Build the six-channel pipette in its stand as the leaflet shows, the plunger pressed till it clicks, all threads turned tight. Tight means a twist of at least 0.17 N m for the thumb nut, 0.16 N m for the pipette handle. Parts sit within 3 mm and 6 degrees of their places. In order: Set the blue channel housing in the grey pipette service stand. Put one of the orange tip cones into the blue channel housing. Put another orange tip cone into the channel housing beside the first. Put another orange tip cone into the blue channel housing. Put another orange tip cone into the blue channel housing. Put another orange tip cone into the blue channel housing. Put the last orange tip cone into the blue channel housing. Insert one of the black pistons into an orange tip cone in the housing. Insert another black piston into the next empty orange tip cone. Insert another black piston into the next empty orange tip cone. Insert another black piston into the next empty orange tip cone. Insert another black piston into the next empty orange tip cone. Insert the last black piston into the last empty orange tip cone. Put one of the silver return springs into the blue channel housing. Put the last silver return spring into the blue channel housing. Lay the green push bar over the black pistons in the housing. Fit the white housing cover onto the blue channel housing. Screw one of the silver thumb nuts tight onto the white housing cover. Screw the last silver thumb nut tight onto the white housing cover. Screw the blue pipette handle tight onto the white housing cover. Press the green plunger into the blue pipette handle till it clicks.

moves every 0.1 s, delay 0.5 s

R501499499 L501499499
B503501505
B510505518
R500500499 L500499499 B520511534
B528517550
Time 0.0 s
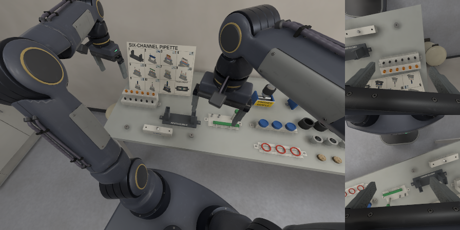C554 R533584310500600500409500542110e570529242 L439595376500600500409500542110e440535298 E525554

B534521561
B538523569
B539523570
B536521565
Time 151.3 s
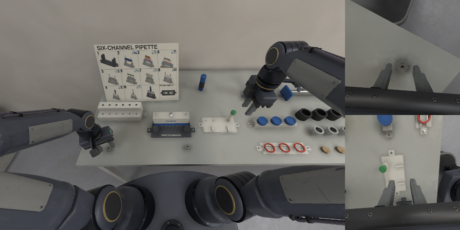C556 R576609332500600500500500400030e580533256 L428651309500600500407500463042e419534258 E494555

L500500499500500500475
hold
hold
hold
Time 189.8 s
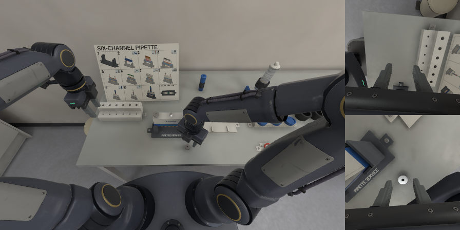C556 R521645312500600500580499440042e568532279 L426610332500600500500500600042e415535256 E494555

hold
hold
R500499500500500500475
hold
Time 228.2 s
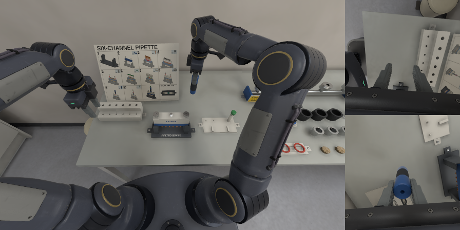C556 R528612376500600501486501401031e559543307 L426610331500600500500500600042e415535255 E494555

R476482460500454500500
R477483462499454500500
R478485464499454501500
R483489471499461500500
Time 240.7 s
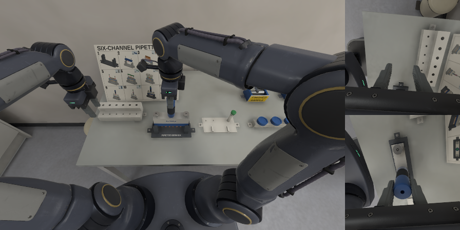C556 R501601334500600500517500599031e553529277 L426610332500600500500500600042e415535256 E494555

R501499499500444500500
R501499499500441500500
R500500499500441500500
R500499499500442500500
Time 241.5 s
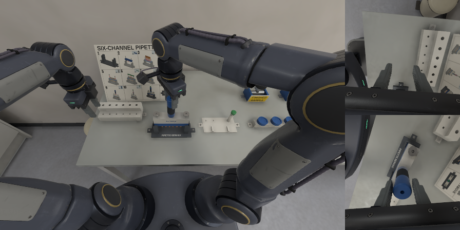C556 R501601334500600500441500581039e554530279 L426610332500600500500500600042e415535256 E494555

R501500499500441500500
R500499499500441500500
R500499499500441500500
R500499499500442500500
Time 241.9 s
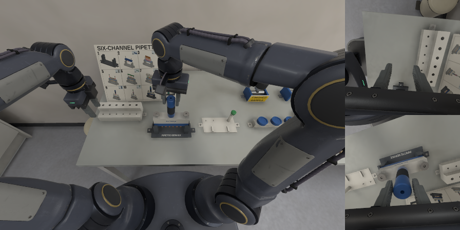C556 R501601334500600500402500520039e557530281 L426610332500600500500500600042e415535256 E494555

R501500499500441500500
R501500499500442500500
R501500499500441500500
R501499499500441500500
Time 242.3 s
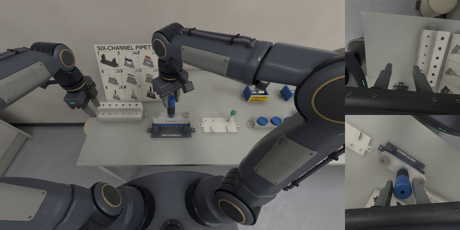C556 R501601334500600500427500432039e559531283 L426610332500600500500500600042e415535256 E494555

R501499499500442500500
R500500499500442500500
R500500499500442500500
R501499499500442500500
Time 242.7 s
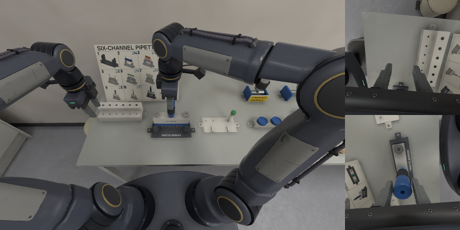C556 R501601334500600500503500400039e561532285 L426610332500600500500500600042e415535256 E494555

R501499499500441500500
R500500499500442500500e502502503
R500500499500442500500
R500499499500444501486
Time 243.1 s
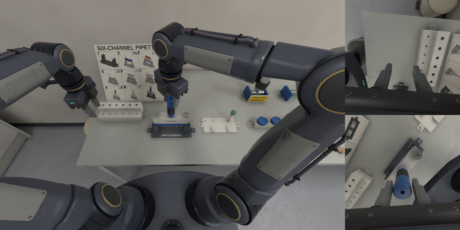C556 R501602334500600500576500435039e563533287 L426610332500600500500500600042e415535256 E494555

R501499500500465501500
hold
hold
hold
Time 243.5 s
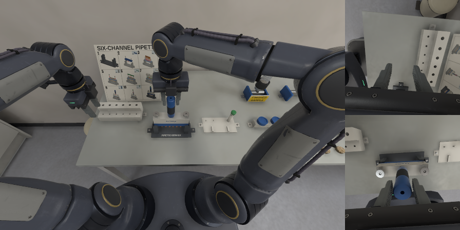C556 R501601334501600500599500515039e564534289 L426610332500600500500500600042e415535256 E494555

R501500499500500500493
R501500499501500500504
hold
hold
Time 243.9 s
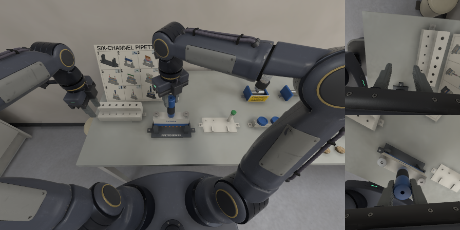C556 R501601334500600500584500554031e566535291 L426609332500600500500500600042e415535256 E494555

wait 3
R501500499500524500500
R501501499500547500500
R501501499500558500500
R501501499500559500500
R501501499500560500500
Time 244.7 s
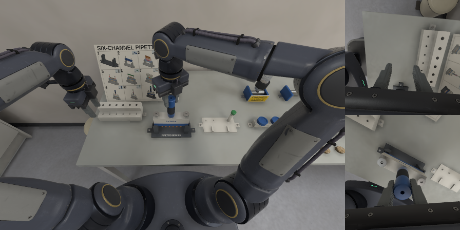C556 R501601334500600500584500554031e566535291 L426610332500600500500500600042e415535256 E494555

R500501499500559500500
R500501499500559499500
R500501499500558500500
R500501499500559500500
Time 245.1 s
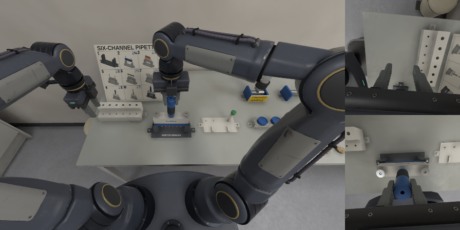C556 R501601334500600500600500494031e565534289 L426610332500600500500500600042e415535256 E494555

R500501499500559500500
R500501499500559500500
R500501499500559500500
R500501499500559500500
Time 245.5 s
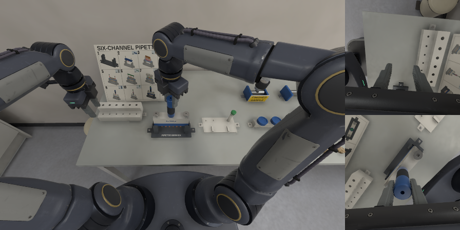C556 R501601334500600500561500421031e562533287 L426609332500600500500500600042e415535256 E494555

R500501499500558500500
R500501499500558500500
R500501499500558500500
R500501499500560500500
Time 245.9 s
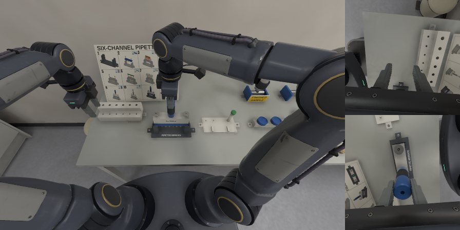C556 R501601334500600500481500402031e561532285 L426609332500600500500500600042e415535256 E494555

R500501499500559500500
R500501499500559500500
R501501499500558500500
R501501499501559500500
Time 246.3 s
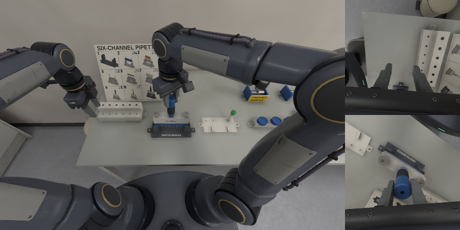C556 R501602334500600500414500449031e559531283 L426610332500600500500500600042e415535256 E494555

R501501499501559500500
R501501499500560500500
R501501500500558500500
R501501499501558500500
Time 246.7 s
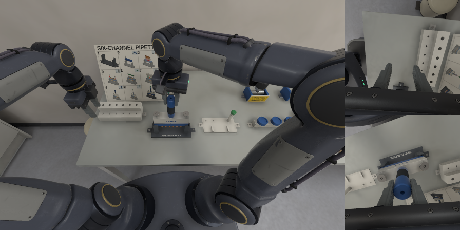C556 R501602334500600500402500520031e557530281 L426610332500600500500500600042e415535256 E494555

R501501499501554500510
R501501499500536500508
R501501500500515500500
hold
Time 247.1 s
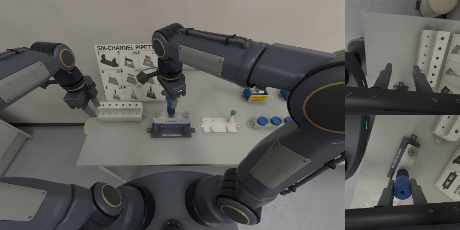C556 R501602334500600499461501592031e555530279 L426610332500600500500500600042e415535256 E494555

R501501499
hold
R500499499500495500500
R500498499500475500500
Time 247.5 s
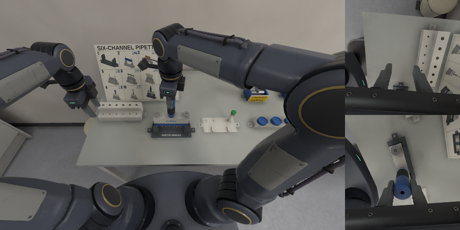C556 R501602334500600499522501598031e553529277 L426610332500600500500500600042e415535256 E494555

R501498499500454500500
R501499499500442500500
R501499499500441500500
R500499499500440501500e504500503
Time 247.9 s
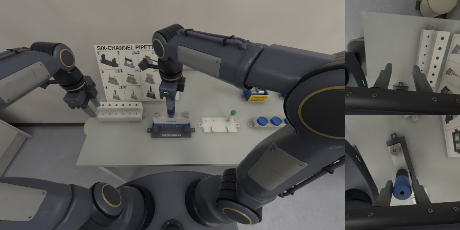C556 R501602334500600500522500598039e553529277 L426609332500600500500500600042e415535256 E494555

R501499499500440501500
R501500499500440500500
R501500499500440500500
R500500499500440500500
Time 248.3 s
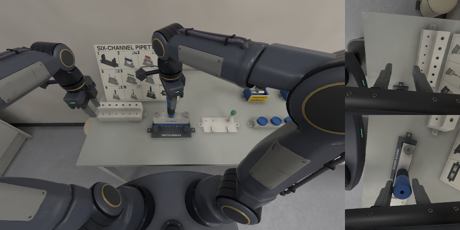C556 R501602334501600500457501590039e554530279 L426609332500600500500500600042e415535256 E494555

R501499499500438500500
R501499499500439500500
R501499499500440500500
R500500499500439500500
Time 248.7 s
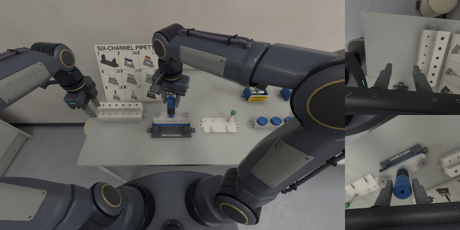C556 R501602334500600500404500526039e556530280 L426610332500600500500500600042e415535256 E494555

R500500499500439500500
R501500499500439500500
R501499499500440500500
R501499499500440500500
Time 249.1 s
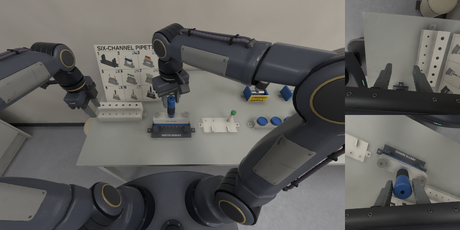C556 R501602334500600500418500443039e558531282 L426610332500600500500500600042e415535256 E494555

R500499499500443501486
R500500499500463501500
hold
hold
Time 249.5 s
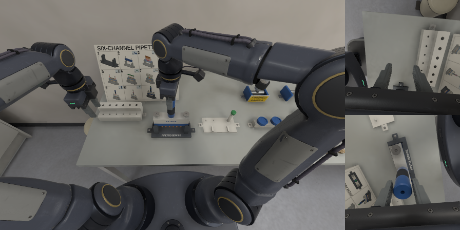C556 R501602334500600500491500400039e560532285 L426610332500600500500500600042e415535256 E494555

hold
hold
hold
R501499499500500500493
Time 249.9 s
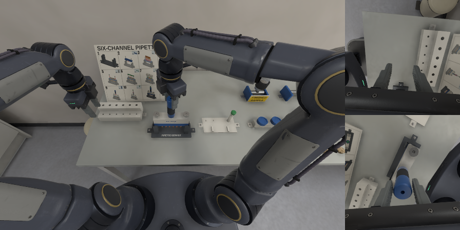C556 R501602334500600500554500416039e562533287 L426610332500600500500500600042e415535256 E494555

R501499499500500500504
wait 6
R501500499500522500500
R501500499500543500500
R501500499500554499500
R501500499500554500500
R501501499500555500500
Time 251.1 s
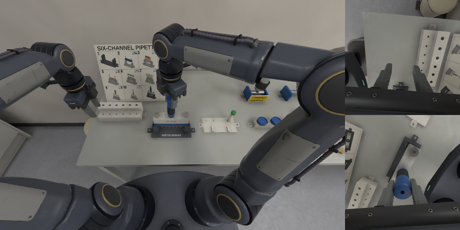C556 R501602334500600500554500416031e563533287 L426610332500600500500500600042e415535256 E494555

R501501499500555500500
R501501499500554500500
R501501499500555500500
R501501499500554500500
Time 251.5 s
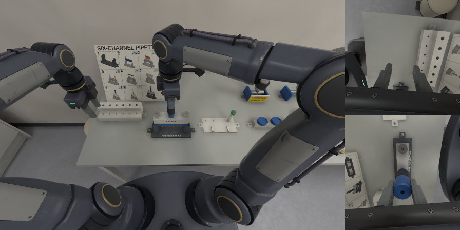C556 R501602334500600500498500400031e561532285 L426610332500600500500500600042e415535256 E494555

R501501499500554500500
R501501499500554500500
R501501499500554500500
R501501499500554500500
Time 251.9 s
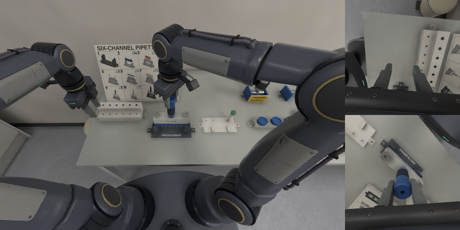C556 R501602334500600500427500431031e560531283 L426610332500600500500500600042e415535256 E494555

R500501499500553500500e492498494
R500500499500555500500
R500500499500555500500
R501499499500498500500
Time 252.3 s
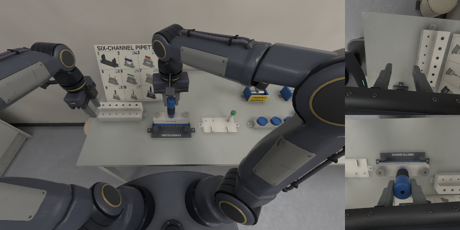C556 R501602334500600500400500503031e558531282 L426610332500600500500500600042e415535256 E494555

hold
hold
hold
hold
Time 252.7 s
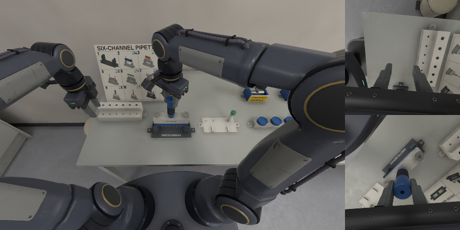C556 R501602334500600500430500572031e555530279 L426610332500600500500500600042e415535256 E494555

R501499499500503500500
R501499499500506500500
R500499499500505500500
R501499499500503500500
hold
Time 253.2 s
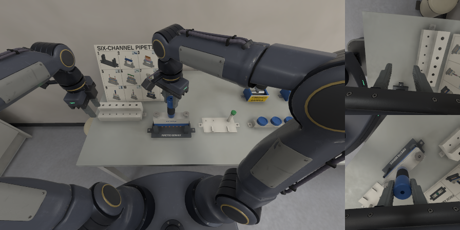C556 R501602334500600500423500564031e555530279 L426610332500600500500500600042e415535256 E494555

hold
R501499499500501500519
hold
hold
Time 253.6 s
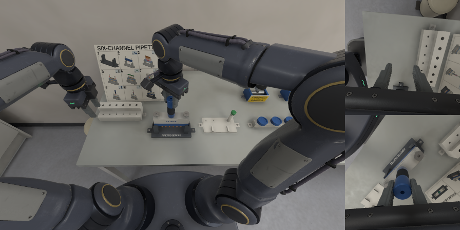C556 R501602334500600500426500567031e555530279 L426610332500600500500500600042e415535256 E494555

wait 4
R500500499
R500493499
R500481499
R503470499
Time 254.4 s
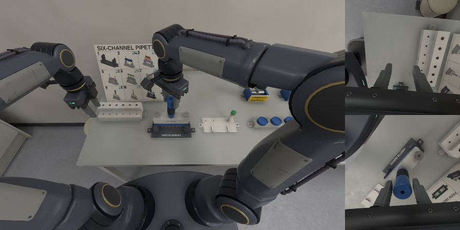C556 R501602334500600500427500568048e555530279 L426610332500600500500500600042e415535256 E494555

R509465500
R518473502500491500488
R527490504500475500500
R537507506500463500500
R544518507500458500500
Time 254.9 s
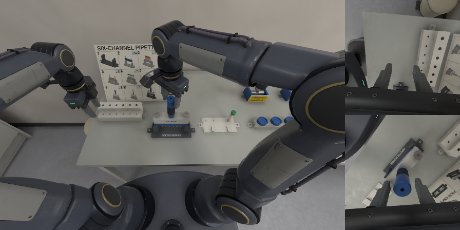C556 R501599334500600500427500568050e556530279 L426610332500600500500500600042e415535256 E494555

R549523508500456500500
R550524508500456499500
R550523508500456499500
R550523508500456500500
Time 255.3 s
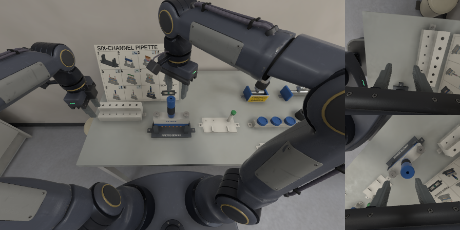C556 R508589335500600500417500556050e560530277 L426610332500600500500500600042e415535256 E494555

R550524508500456500500
R550524508501456500500
R550524508501455500500
R551524508500455500500
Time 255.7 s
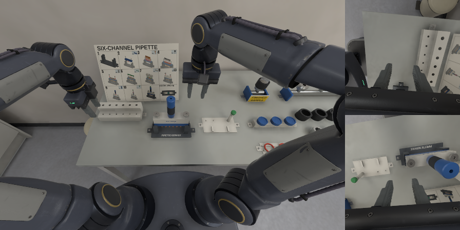C556 R527598339500600500400500497038e569531274 L426610332500600500500500600042e415535256 E494555

R548524507500455499500
R545524507501455499500
R538523506501460499500
R528522504500473500500
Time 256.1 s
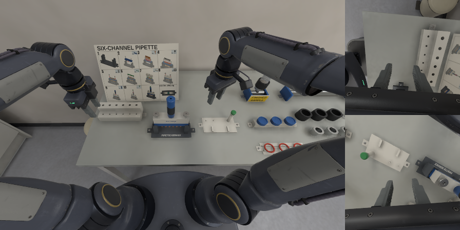C556 R547608343500600500421500439038e574532271 L426610332500600500500500600042e415535256 E494555

R518523502500486500500
R511526501
R505526500
R502525500
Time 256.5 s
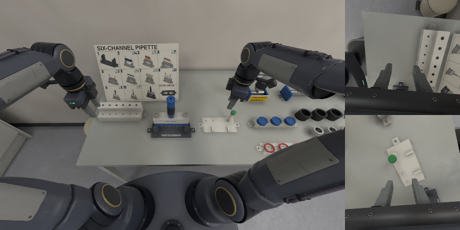C556 R568618346500600500474500403038e576532273 L426610332500600500500500600042e415535256 E494555

R501518500
R500509499500499500500
R500503499500499500462
hold
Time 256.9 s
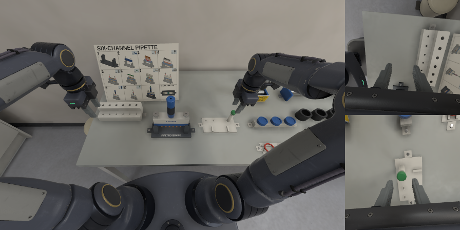C556 R577628347500600500500500400038e576534278 L426610332500600500500500600042e415535256 E494555

R500500499
hold
hold
hold
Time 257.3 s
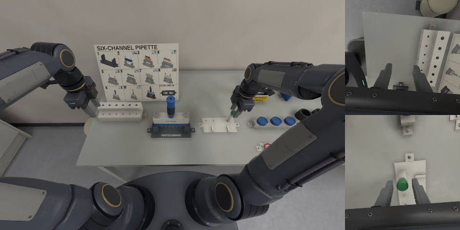C556 R577637348500600499500499400038e575535282 L426610332500600500500500600042e415535256 E494555

hold
hold
R500487499
R500473499
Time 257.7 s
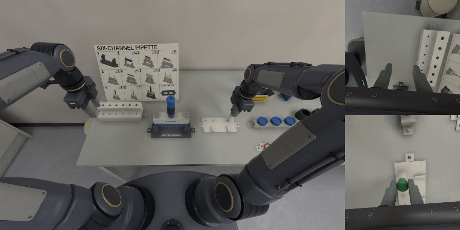C556 R577637348500600500500500400023e575535283 L426610332500600500500500600042e415535256 E494555

R499458499
R497452499
R487451497
R474454494
R462463492
R455469491
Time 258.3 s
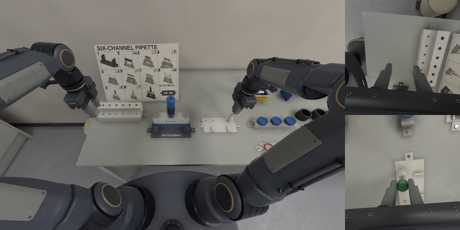C556 R577630348500600500500500400023e576534280 L426610332500600500500500600042e415535256 E494555

R452472491500500500500
R451473491
R452474490
R452474490
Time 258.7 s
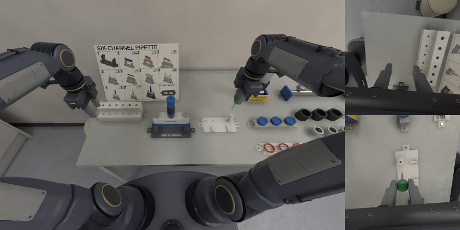C556 R572612347500600500500500400023e576532271 L426610332500600500500500600042e415535256 E494555

R452474491
R451474491
R452474490
R451474490e480498512
